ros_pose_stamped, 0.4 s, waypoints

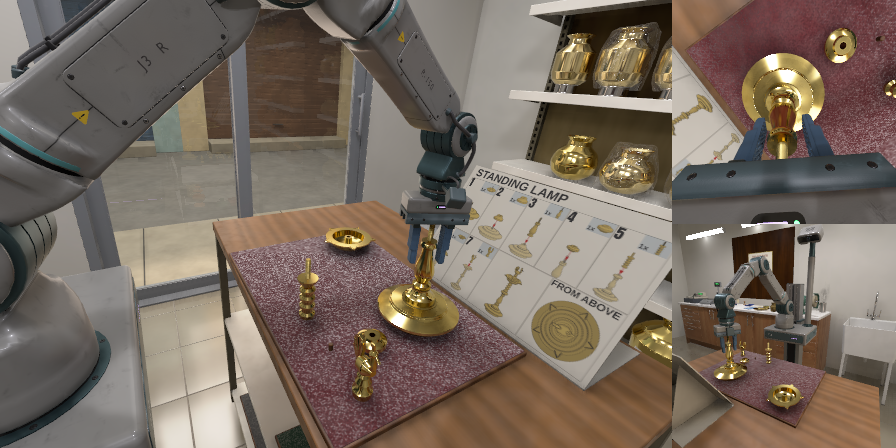R 642 -11 152, 0 0 -100, -89 45 0, 43. Camera 197 -387 447, 49 77 -40, 85 -52 6
pose: {position: {x: 0.6425, y: -0.0105, z: 0.1515}, orientation: {x: 0.526, y: -0.851, z: 0.001, w: 0.000}}
gripper: {position: 0.0429}

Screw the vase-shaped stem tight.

pose: {position: {x: 0.6422, y: -0.0106, z: 0.1515}, orientation: {x: 0.871, y: -0.490, z: 0.001, w: 0.000}}
